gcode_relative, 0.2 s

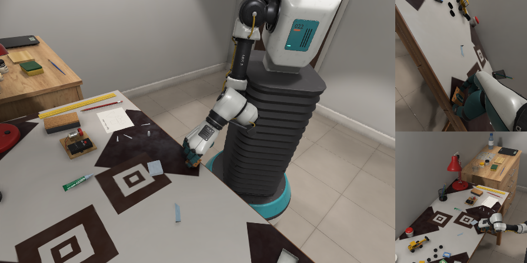R 443 -340 15, -15 -29 -95, 89 -46 0, 20, tips 15 23 124, 15 72 125, 6 44 67, -10 41 60, -21 40 54. Camera 962 -333 547, -78 -1 -62, -7 100 7

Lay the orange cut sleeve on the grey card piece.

G91 G1 X3.1 Y-9.0 Z16.0 A0.0 B-0.3 C-4.4 S5.4
M100 (thumb) 0.0 -1.4 0.5
